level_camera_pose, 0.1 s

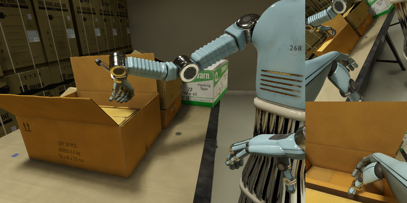R -205 282 914, -60 80 0, 34 26 90, 37, tips 16 62 127, 25 116 127, 6 116 128, -11 117 122, -28 120 106. L 249 364 428, 3 100 -6, 54 -7 -84, 108, tips 16 -23 126, 25 -155 127, 7 -155 127, -11 -156 122, -28 -156 103. Camera 536, -3 32 95, 100 8 0
R449570478440580500534526590037t500500500i500500500m500500500r500500500l500500500 L562591357503600494554493416108t500500500i500500500m500500500r500500500l500500500

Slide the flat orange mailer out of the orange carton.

R449571478440580500534526590037t500501500r500499500
